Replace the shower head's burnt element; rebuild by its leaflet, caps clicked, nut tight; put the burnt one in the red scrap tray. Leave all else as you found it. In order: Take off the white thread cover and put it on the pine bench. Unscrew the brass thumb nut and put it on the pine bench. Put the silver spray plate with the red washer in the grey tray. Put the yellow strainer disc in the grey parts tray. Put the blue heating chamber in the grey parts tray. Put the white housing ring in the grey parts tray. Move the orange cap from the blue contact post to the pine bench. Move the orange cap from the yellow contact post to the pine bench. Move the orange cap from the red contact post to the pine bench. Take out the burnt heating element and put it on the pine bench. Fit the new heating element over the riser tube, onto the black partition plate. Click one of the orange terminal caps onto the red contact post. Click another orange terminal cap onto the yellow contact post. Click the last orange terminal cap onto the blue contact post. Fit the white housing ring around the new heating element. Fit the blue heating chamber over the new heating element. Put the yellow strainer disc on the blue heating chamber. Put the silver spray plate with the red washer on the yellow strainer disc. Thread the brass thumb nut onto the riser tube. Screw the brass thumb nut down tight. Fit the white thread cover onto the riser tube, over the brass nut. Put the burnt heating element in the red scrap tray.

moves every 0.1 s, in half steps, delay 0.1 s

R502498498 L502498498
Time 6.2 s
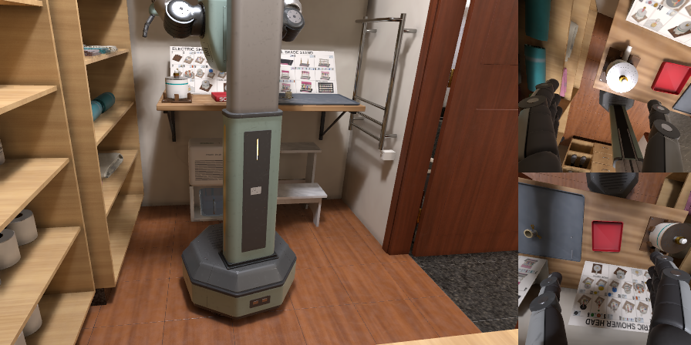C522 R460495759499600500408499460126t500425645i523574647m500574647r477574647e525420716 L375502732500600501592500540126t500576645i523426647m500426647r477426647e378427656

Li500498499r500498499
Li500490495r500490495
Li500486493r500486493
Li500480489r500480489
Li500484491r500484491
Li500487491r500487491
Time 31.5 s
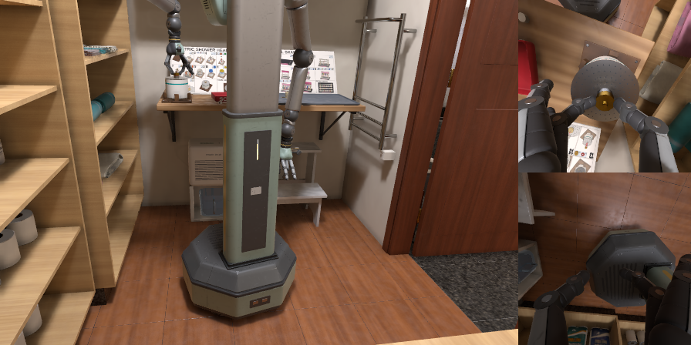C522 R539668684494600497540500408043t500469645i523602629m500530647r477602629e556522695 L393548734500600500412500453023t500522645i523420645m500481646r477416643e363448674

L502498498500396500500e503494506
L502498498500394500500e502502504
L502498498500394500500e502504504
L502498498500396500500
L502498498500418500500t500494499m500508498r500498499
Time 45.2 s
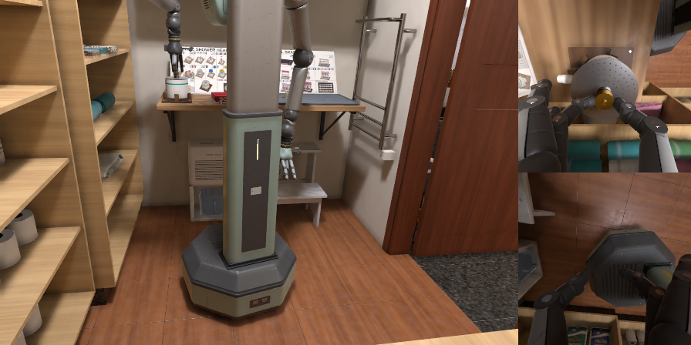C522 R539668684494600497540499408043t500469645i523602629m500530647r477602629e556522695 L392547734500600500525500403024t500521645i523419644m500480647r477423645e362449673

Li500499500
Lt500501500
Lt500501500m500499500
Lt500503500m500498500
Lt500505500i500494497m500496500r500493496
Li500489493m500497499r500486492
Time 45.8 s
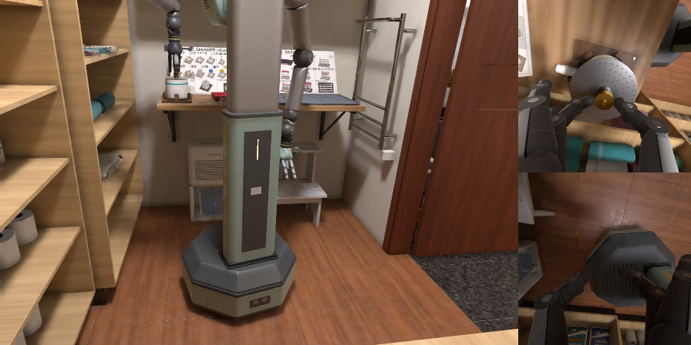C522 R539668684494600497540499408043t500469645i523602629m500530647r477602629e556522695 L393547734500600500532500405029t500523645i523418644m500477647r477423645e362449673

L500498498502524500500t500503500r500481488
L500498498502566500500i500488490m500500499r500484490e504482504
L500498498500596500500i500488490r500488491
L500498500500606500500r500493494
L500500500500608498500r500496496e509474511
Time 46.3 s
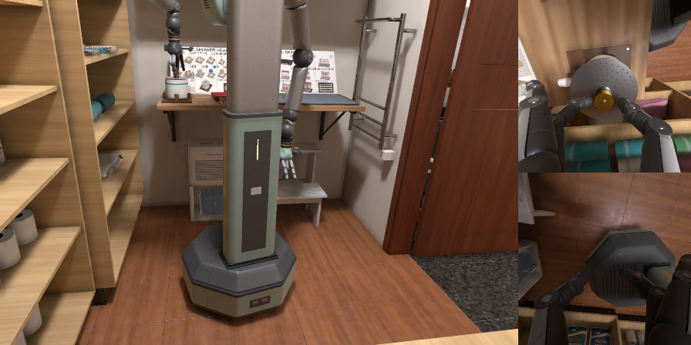C522 R539668684494600497540500408043t500469645i523602629m500530647r477602629e556522694 L392547734500600500490500401035t500527645i523407637m500474646r477402633e363446674

L500498498500606498500i500494495
L500498498502604500500i500494495
L500498498502606500500
L500498498500606500500r500499500e513474512
L500498498500606500500
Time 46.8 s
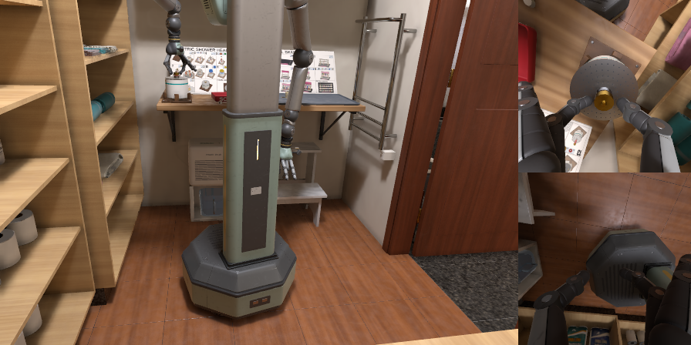C522 R539668684494600497540499408043t500469645i523602629m500530647r477602629e556522695 L393548734500600500410500457035t500527645i523399631m500474646r477398629e364440676

L500498498500604498500
L500498498500606498500
L500498498502606498500e509490507
L502500498502606500500e502502502
L502498498502606500500
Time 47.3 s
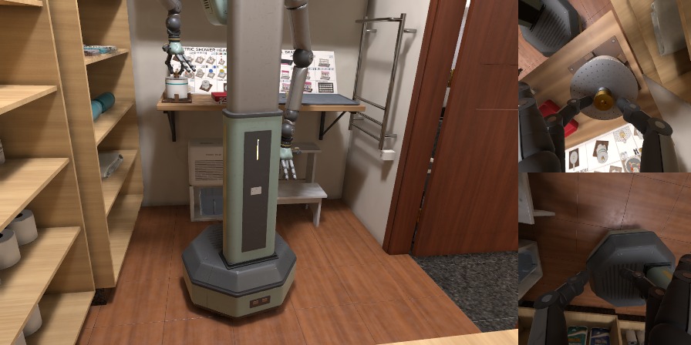C522 R539668684494600497540500408043t500469645i523602629m500530647r477602629e556522694 L393547735501600500416501554035t500527645i523398629m500474646r477397629e367434678

L502498498500606500500e502502502
L502498498500604498500e498510500
L500500496500606498500e502504502
L500498496502606500500e504494502
L500498496502606500500e504494502
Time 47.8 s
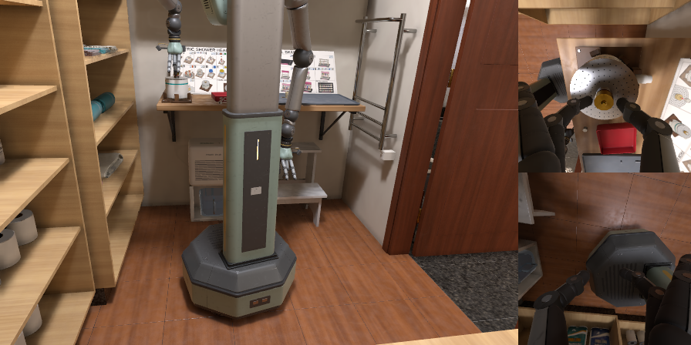C522 R539668684494600497540499408043t500469645i523602629m500530647r477602629e556522694 L393548735500600499501501600035t500527645i523398629m500474646r477397629e367435678

L500498496502606498500e502504502
L500498496500604498500e502502502
L500498496500606500500e498508500
L500498498502606500500
L500498496502606498500t500496500m500503500
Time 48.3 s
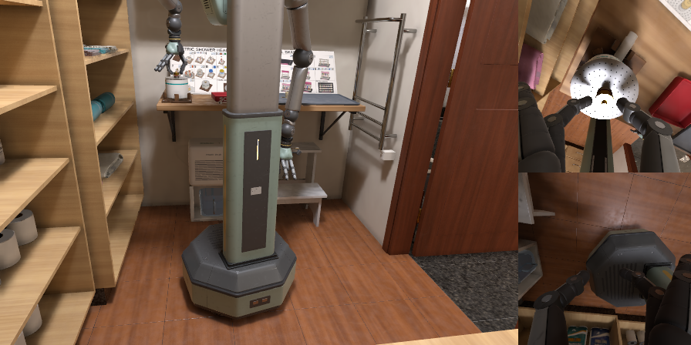C522 R539668684494600497540499408043t500469645i523602629m500530647r477602629e556522694 L393547734500600499585501552035t500527645i523398629m500474646r477397629e367434678

L500498496502606498500t500495500m500504500e511484507
L500498496500584500500t500495500
L500498498500544500500t500495500m500504500
L500498498500494500500t500495500m500504500
L500498498500440500500t500499500m500501500
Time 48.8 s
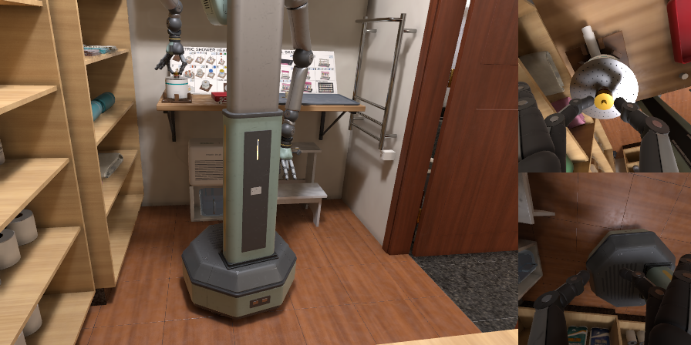C522 R539668684494600497540500408043t500469645i523602629m500530647r477602629e556522694 L393547734500600500597500475028t500523645i523398629m500477646r477397629e369430679

L500500498500406500500t500496498i500501501m500507498r500501501
L500500498500398502500t500493497i500504503m500513496r500504504
L500498498500398502500t500490496i500507506m500516494r500507506
L500498498500398500500i500507505r500507506
L500498498500398500500t500490497i500506505m500516495r500506505
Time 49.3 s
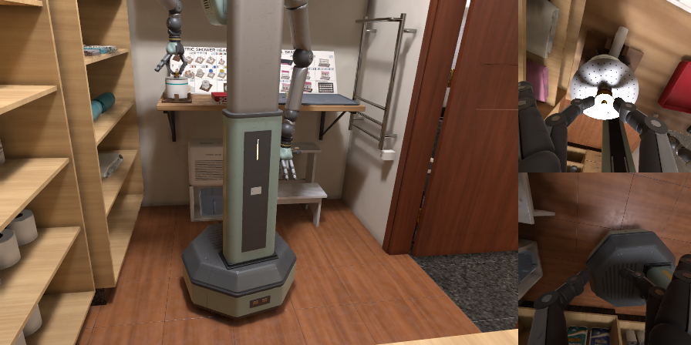C522 R539668684494600497540499408043t500469645i523602629m500530647r477602629e556522694 L393547734500600500586501551023t500521644i523401632m500480646r477400632e366437677

L500498500500400500500i500506505m500515495r500506505
L500498500500398500500i500507504r500506505e498518498
L500498500498400500500i500506504
L500498498498400502500i500505503r500503502
L498498498500398502500i500507504
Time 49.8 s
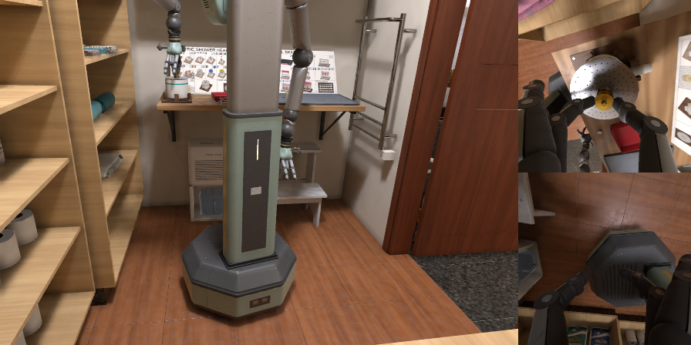C522 R539668684494600497540500408043t500469645i523602629m500530647r477602629e556522694 L393547734501600500507500600023t500520644i523411640m500480646r477410639e364443675

L498498498500398500500i500505503
L498498498500398500500e498514500
L498498498500398500500i500503501r500499499e502500504
Re498500504 L500498498498398502500
L498498498498398500500e502502502
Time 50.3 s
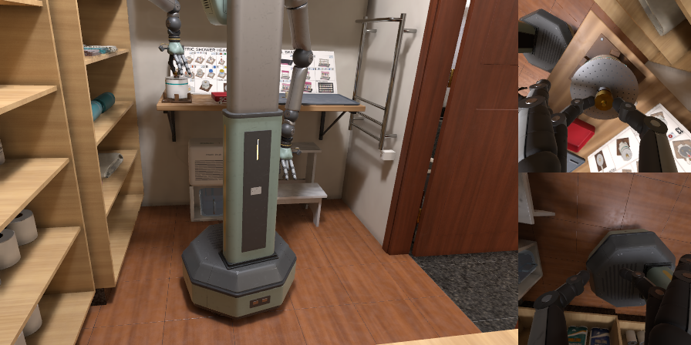C522 R539668684494600497540500408043t500469645i523602629m500530647r477602629e556522694 L393547734500600500422500562023t500520644i523417643m500480646r477413641e363447674

L498498498500400500500i500503501
L500498496500400502500e502494500
L500498496500398500500e502494504
L500498498500398500500e502498502
L500498496500398500500e500502500
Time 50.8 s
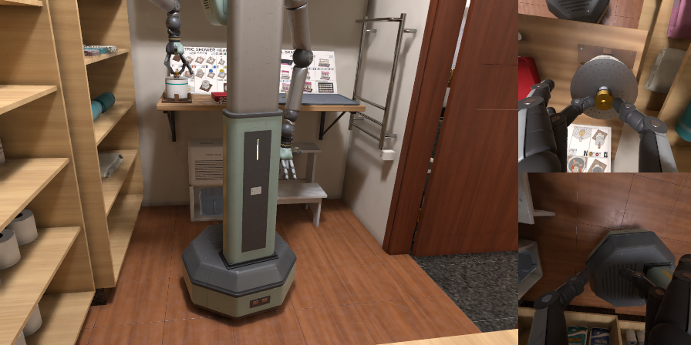C522 R539668684494600497540500408043t500469645i523602629m500530647r477602629e556522695 L393547734500600500404500470023t500520644i523421644m500480646r477416643e362447674

L500498496500398500500
L500498496498400500500e502500500
L500498496498422500500
L500492498500462500500
L500492498
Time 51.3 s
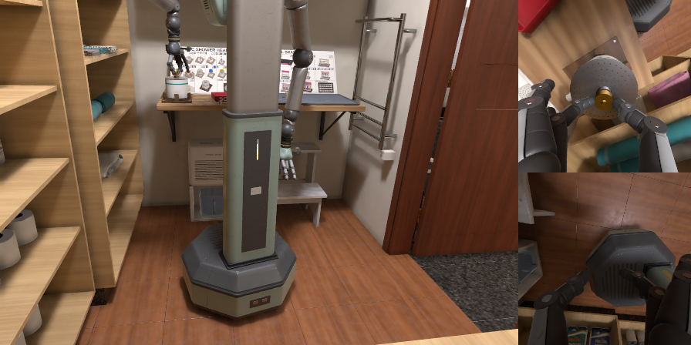C522 R539668684494600497540499408043t500469645i523602629m500530647r477602629e556522695 L392547734500600500464500407023t500520644i523421644m500480646r477416643e362448673

Lt500492497i500501501m500514495
Lt500496499m500509497
Lt500497499i500499499m500507498r500494496
Li500497498r500493495
L500490498t500496499i500495498e503482506
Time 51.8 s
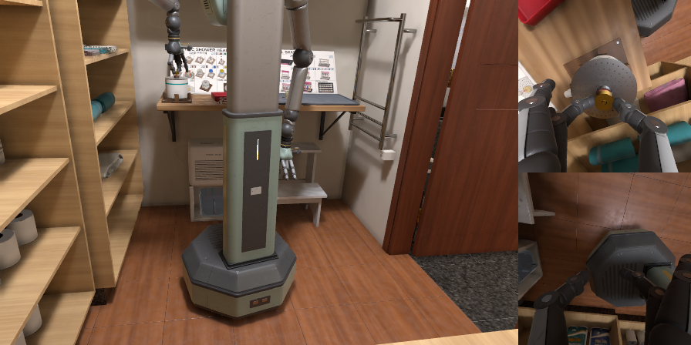C522 R539668684494600497540500408043t500469645i523602629m500530647r477602629e556522695 L392546734500600500468500405024t500521645i523422645m500479646r477416643e362448673

L500476498i500495498r500493495e503464506
L500464496e504464502
Re500500502 L500462496
L500472496
Lt500494498m500508497
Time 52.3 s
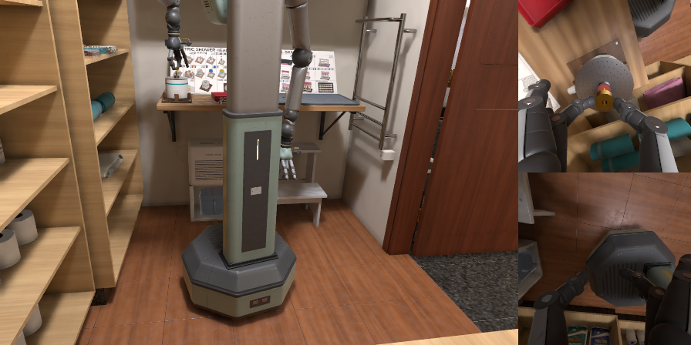C522 R539668684494600497540500408043t500469645i523602629m500530647r477602629e555522694 L392540734500600501468501405024t500521645i523416643m500480646r477414642e362441673

Lt500493498i500503501m500510497r500496497
Lt500492497m500512496r500497498
L500498498t500491497i500504502m500513496
Lt500489496i500503501m500515494r500497498
L498498498t500490497
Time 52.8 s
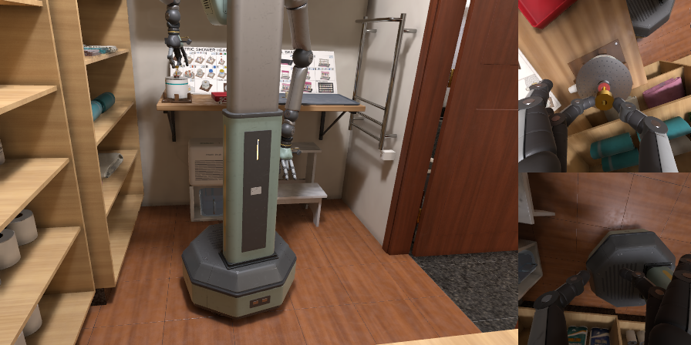C522 R539668684494600497540499408043t500469645i523602629m500530647r477602629e556522695 L392539734500600500468500405023t500521645i523419644m500480646r477414642e362440673

L495498495i500502501m500516495 B500498499
L493498493 B500497499
L495498493 B500497499
L493498493 B500496498
L487498492500498500500 B500495497
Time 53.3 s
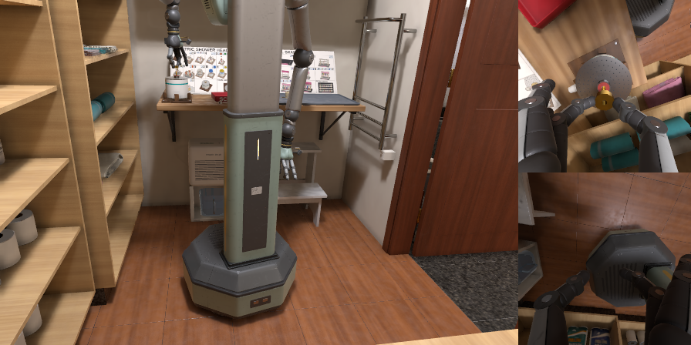C522 R540668684494600497540499408043t500469645i523602629m500530647r477602629e557522695 L392539734500600500468500405023t500521645i523422645m500480646r477414642e362440672

L485498490 B499495497
L485498490 B499494497
L483496488 B500493497
L481496488500498502500 B500492497
L479498487 B499492496
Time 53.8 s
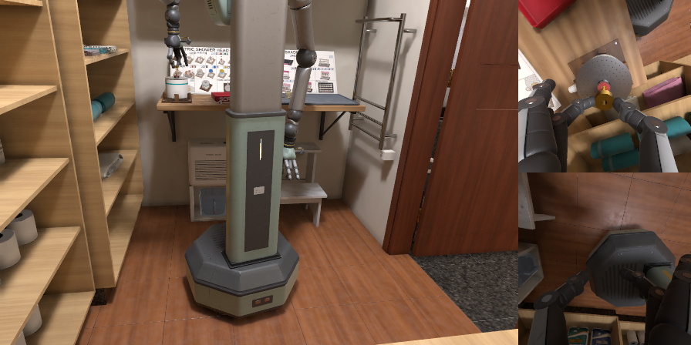C522 R543668684494600497538500408043t500469645i523602629m500530647r477602629e561522695 L392539734500600500467500405023t500521645i523422645m500480646r477414642e363440672

L480500485500498500500e489494487 B499491496
L476498483 B500490496
L474496483500498500500 B500489495
L472498483 B499489494
L470500482500498500500 B499489494
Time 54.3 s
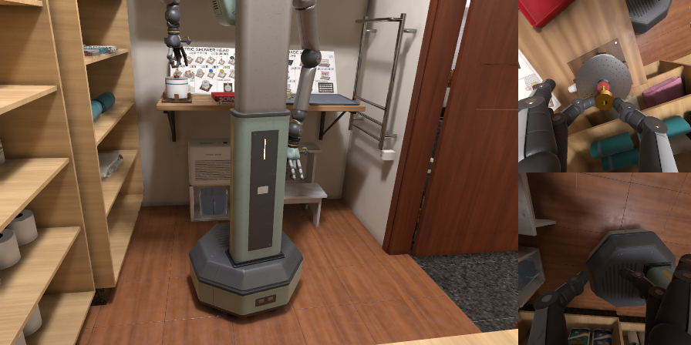C522 R549668685494600497537500407043t500469645i523602629m500530647r477602629e567522696 L392539734500600500468500405023t500521645i523422645m500480646r477414642e365439672

L470498480 B499488495
L468498480500498500500 B499487494
L466498480500496500500 B499486494
L468498480 B499486494
L466498480500498500500 B499486493
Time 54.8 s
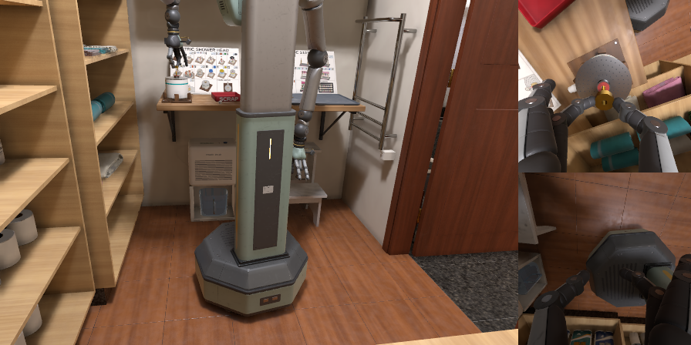C522 R557668686494600497535500406043t500469645i523602629m500530647r477602629e575522696 L392539734500600500468500405023t500521645i523422645m500480646r477413642e368440670

L464496480500496500500 B499486493
L460496477e487494476 B500485493
L460498477500498502500e488494478 B499484493
L460498477500498502500e488496478 B499484492
L461498475500496500500 B499484492
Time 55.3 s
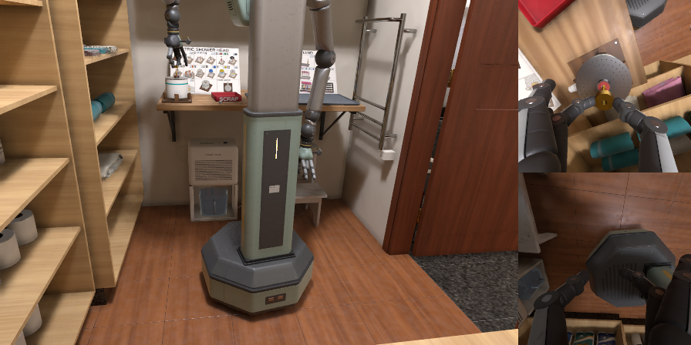C522 R566668687494600497532499405043t500469645i523602629m500530647r477602629e585522697 L392539734500600500468500405023t500521645i523422645m500480646r477413642e373439669

L459498475 B499484492
L459500475500498500500 B499483493
L458498477500496500500 B499483493
L456498477 B499483492
L459498475500496502500 B499483492
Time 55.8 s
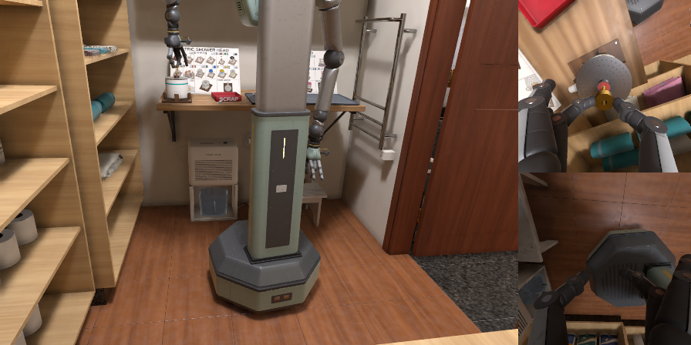C522 R577668688494600498530500404043t500469645i523602629m500530647r477602629e595522696 L392539734500600500468500405023t500521645i523422645m500480646r477413642e379439667

L459496475 B499483492
L457496475500498500500 B499483492
L457498475500496500500 B499483492
L457498475e494496481 B499483492
L458498477500498500500 B499483492
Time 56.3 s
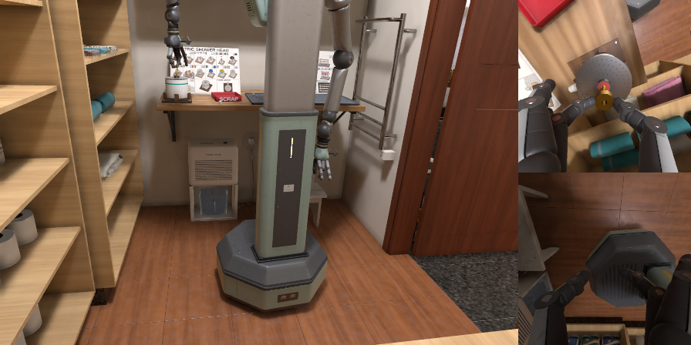C522 R588668688493600498527500404043t500469645i523602629m500530647r477602629e606522696 L392539734500600500468500405023t500521645i523422645m500480646r477413641e386440666

L460496477502496500500 B499483492
L461496475 B499483492
L459496475500498502500 B499483492
L458498477500496502500 B499483492
L458498477500496500500 B499484492
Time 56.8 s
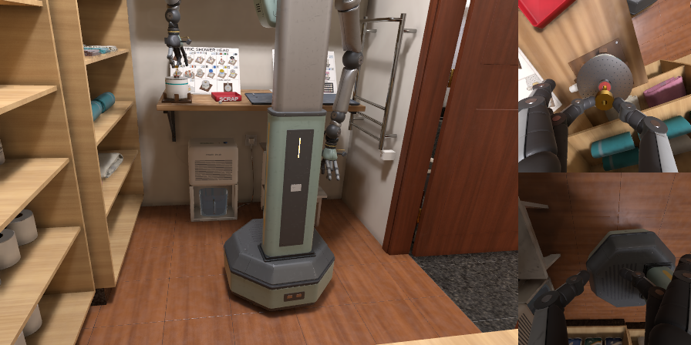C522 R599668688493600498524500403043t500469645i523602629m500530647r477602629e618522696 L392539734500600500467500406023t500521645i523422645m500480646r477413641e394440666

L460498477500498500500 B499484493
L462498477500498500500 B499484493
L464498478500496500500 B499485493
L464496478 B499485493
L464496478500498502500 B499485493
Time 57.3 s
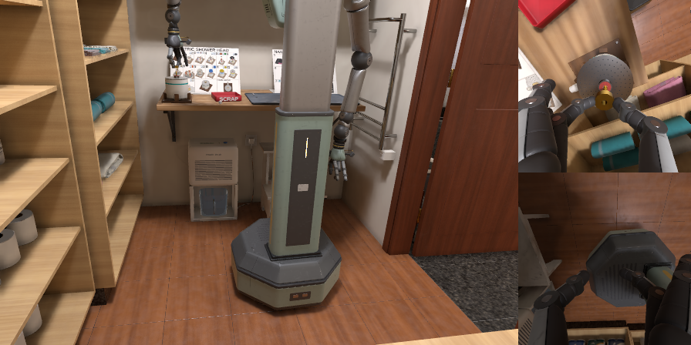C522 R609668688493600498521500402043t500469645i523602629m500530647r477602629e628522695 L392539734500600500468500405023t500521645i523422645m500480646r477413641e402440666

L466496480500498502500e500494496 B499486493
L468498482500496500500 B499487494
L468498482 B499487494
L470498480500498500500 B500488494
L472496481 B500488494
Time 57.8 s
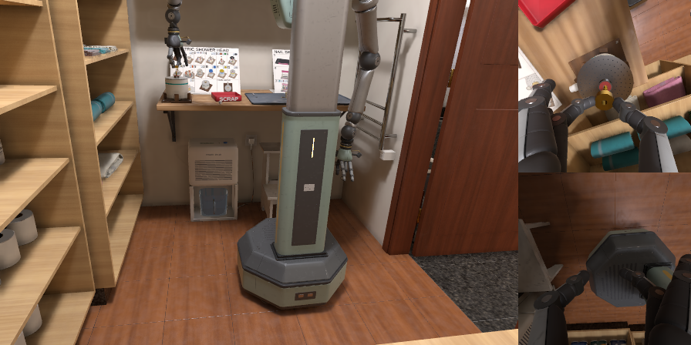C522 R619668687493600498518499402043t500469645i523602629m500530647r477602629e639522694 L392539734500600500467500405023t500521645i523422645m500480646r477413641e410440668

L474498483500498502500 B499488495
L474498485 B499489495
L478496485500498500500 B500490495
L478496485500498500500 B500491496
L479498487 B499491496
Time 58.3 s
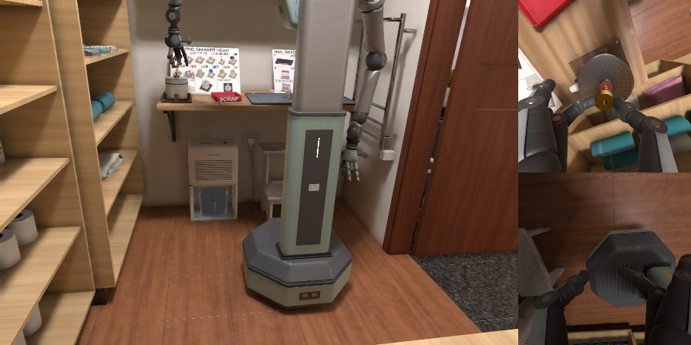C522 R626668687493600498516500401043t500469645i523602629m500530647r477602629e646522693 L393539735500600500467500406023t500521645i523422645m500480646r477413641e416441670

L481498488500498500500 B499492496
L485496488 B499493496
L485496488 B500493497
L487498490 B500494498
L489498493 B500495498
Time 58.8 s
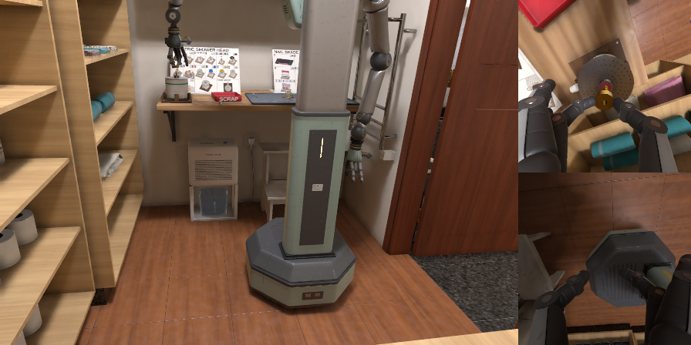C522 R630668686493600499515500401043t500469645i523602629m500530647r477602629e650522692 L393539735500600500467500406023t500521645i523422645m500480646r477413641e420441671

L491496493502498500500 B500496498
L493496493 B500496498
L497496494
L498498496 B500498499
hold
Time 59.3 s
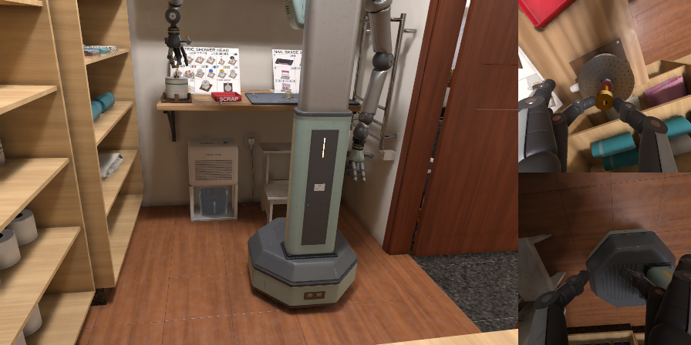C522 R633668686493600499514500401043t500469645i523602629m500530647r477602629e652522692 L393539735500600501467501406023t500521645i523422645m500480646r477413641e422441672

L500498498
hold
L502496496
hold
hold
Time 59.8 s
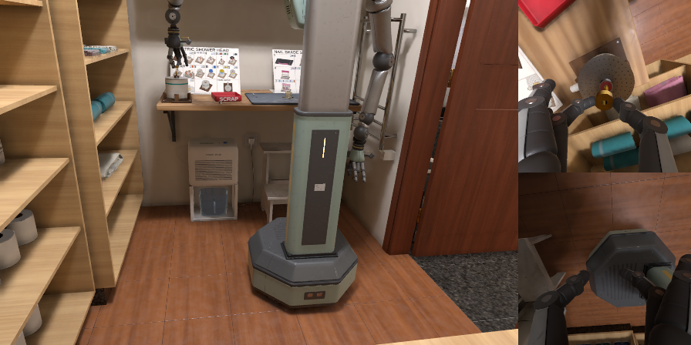C522 R633668686493600499514499401043t500469645i523602629m500530647r477602629e653522692 L392539735500600501467501406023t500521645i523422645m500480646r477413641e422442672

L506498501500498500500
L523500511500490500500
L545508526500482500500
L566526538500472500500
L577544545500464500500
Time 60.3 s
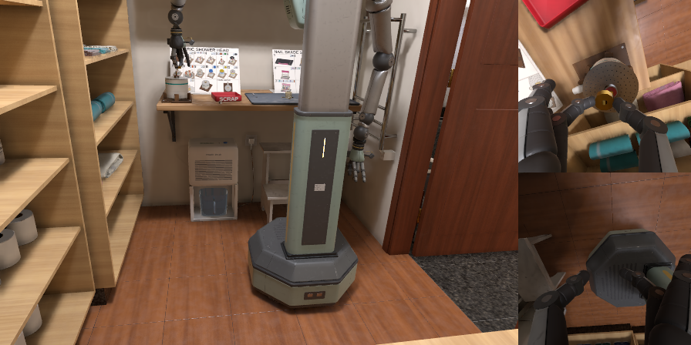C522 R633668686493600499514500401043t500469645i523602629m500530647r477602629e653522692 L397540738500600501474501403023t500521645i523422645m500480646r477413641e423442673

L581558548500460500500
L579566548500458500500m500516494
L574572541500458500500
L568578538500460500500e531536558
L557586531500460500500
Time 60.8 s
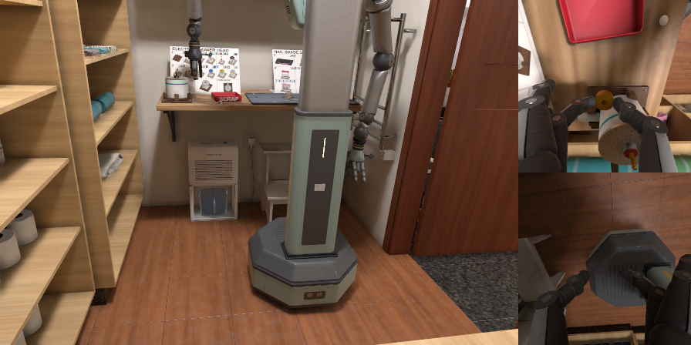C522 R633668686493600498514499401043t500469645i523602629m500530647r477602629e653522692 L418557750500600500512500401023t500521645i523422645m500480646r477413641e428450686

L542582523500464500500
L525568509502474500500
L510548503502486500500t500493498m500512496r500499499
L502536498502492500500t500497500m500504499
L502526498t500501500m500499500r500499500
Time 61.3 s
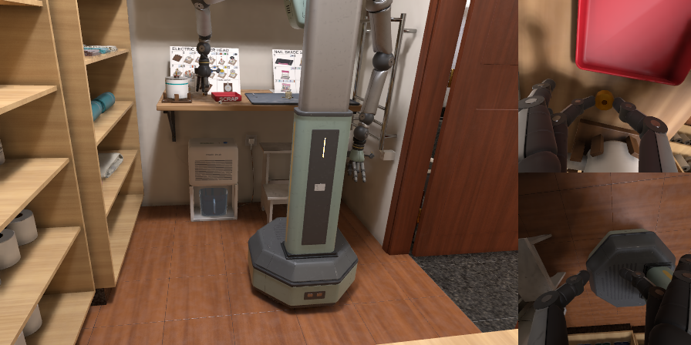C522 R633668686493600499514500401043t500469645i523602629m500530647r477602629e652522692 L427579756500600499539499408023t500521645i523422645m500480646r477414642e436463697

L502514498r500498499
Lm500499500
Lt500501500
Lt500503500m500497500
Lt500507500i500492496m500494500r500495497
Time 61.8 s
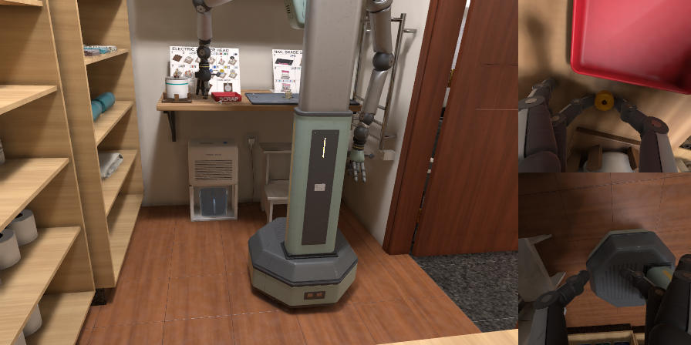C522 R633668686493600499514500401043t500469645i523602629m500530647r477602629e652522692 L427582756500600500540500408027t500523645i523422645m500478647r477413641e437464697

Lt500508500i500486492m500493500r500493495
L500498498t500508500i500484490m500493500r500489491
Lt500504500i500487491m500495500r500491493
L500494498500502502500t500501500i500490493
L500474498500506500500t500498500i500493495
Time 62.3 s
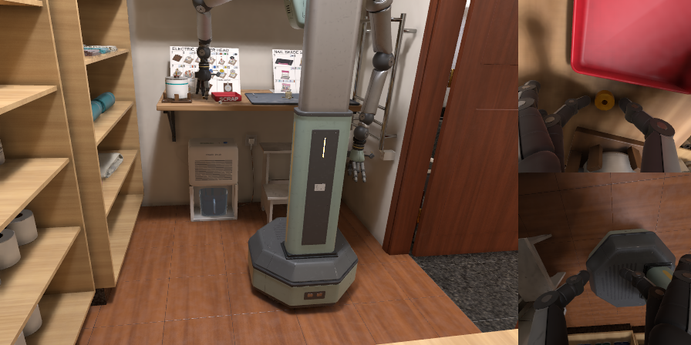C522 R633668686493600499514499401043t500469645i523602629m500530647r477602629e652522692 L427582756500600500540500408042t500531645i523406635m500471646r477406636e437464697

L500448496500514500500i500495496m500502500
L491420491500534500500i500495496m500503500r500496497
L480400484500554500500e473432477
L463392473500566500500r500496497e470430462
L450398464498570500500r500496496
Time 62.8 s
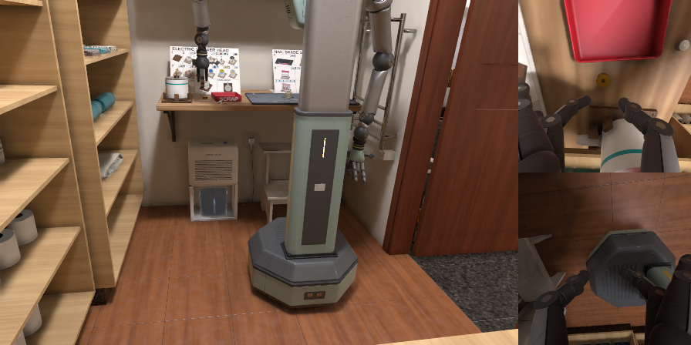C522 R633668686493600499514500401043t500469645i523602629m500530647r477602629e652522692 L424563754500600501509501400039t500529645i523397629m500472646r477402633e431453692

L437408454498572500500r500496496
L428420449500572500500
L418434442500570500500
L415452439498568500500
L426484447498564500500
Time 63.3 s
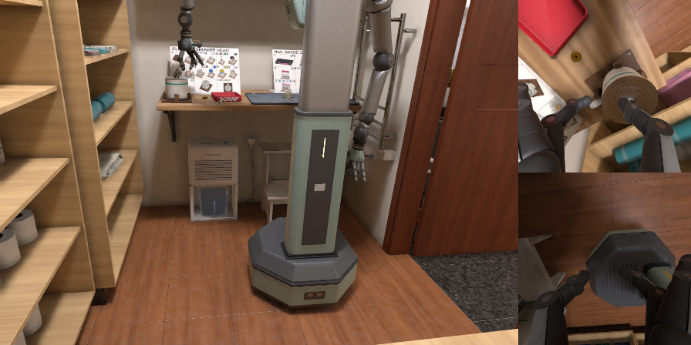C522 R633668686493600499514500401043t500469645i523602629m500530647r477602629e653522692 L404541741500600501445501416038t500529645i523397629m500473646r477398629e424442676

L442512459500554502500
L470532478500530502500
L493542491t500498500m500501500
L502544498t500495500m500504500
L504538498t500495500e503528510
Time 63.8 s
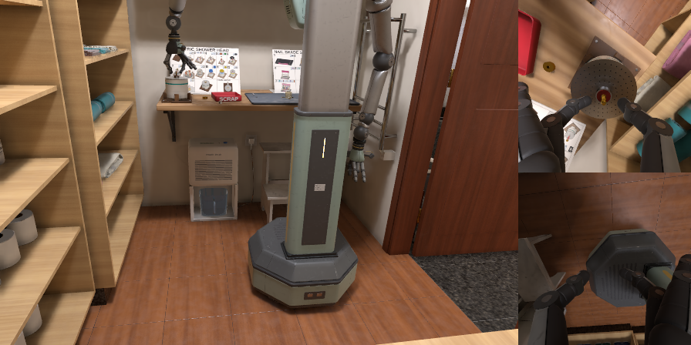C522 R633668686493600499514499401043t500469645i523602629m500530647r477602629e653522692 L393548734500600500421500438037t500528645i523397629m500473646r477398629e423443673

L502520498t500495500m500504500
Lt500495500m500504500
Lt500495500m500504500
L504504498t500495500m500504500
Lt500495500m500499500
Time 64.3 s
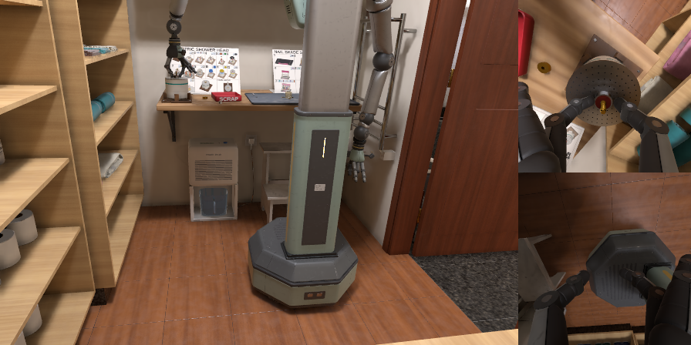C522 R633668686493600499514500401043t500469645i523602629m500530647r477602629e652522692 L393551734499600500422499438027t500522645i523397629m500478646r477398629e423447674

Lt500495500m500499500
Lt500495500
Lt500498499m500503499
Lt500495498i500503503m500510497r500503503
Lt500491496i500506505m500517495r500505505
L504500498t500488496i500506505m500518494r500506505
L502484498t500489497i500506505m500516495r500506505
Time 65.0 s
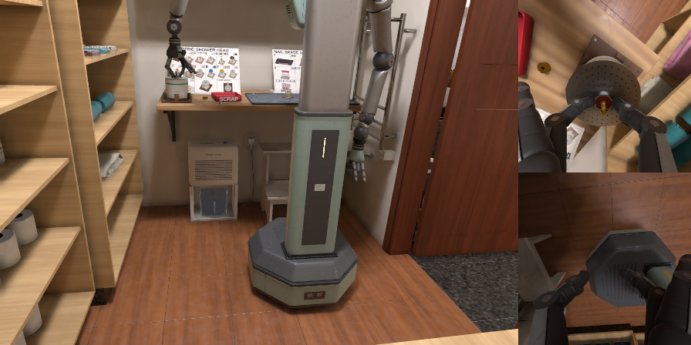C522 R633668686493600499514500401043t500469645i523602629m500530647r477602629e652522692 L393551734499600500422499438022t500519644i523399631m500480646r477399631e423447674

L502466498i500506505r500506505
L502452498t500489496i500506505r500507505
L504450498i500507505
L510454501r500505504
L521460507m500516494r500506503
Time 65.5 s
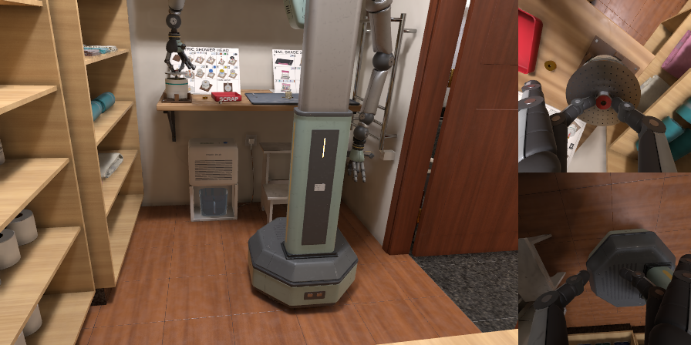C522 R633668686493600499514500401043t500469645i523602629m500530647r477602629e653522692 L393543734500600500422500438021t500518645i523408638m500480646r477409639e422444671

L554476521i500503502r500505503
L587492534
L606502541i500503502r500505502
L613506546e512492538
L613510546
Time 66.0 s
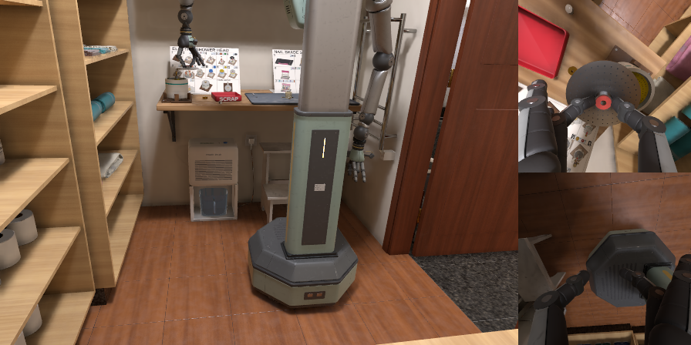C522 R633668686493600499514499401043t500469645i523602629m500530647r477602629e652522692 L410539741500600500422500438021t500518644i523413641m500480646r477416642e423442673

L616512544i500500499r500504502
L616516542
L611516545i500501500
L611516545i500505502
L612518543i500507503e540506571
